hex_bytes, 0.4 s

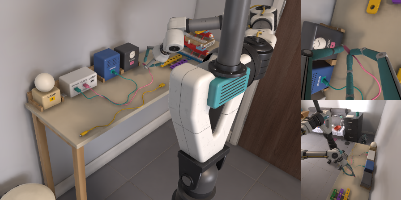R 46 765 1363, -35 75 56, 40 66 -64, 13, tips 0 -27 200, 6 0 199, -6 0 199. Base. Camera 831, 5 58 81, 100 -8 0

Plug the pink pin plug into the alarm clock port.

7C37938DC8A6617604EF5800800800800800800800800800800800800
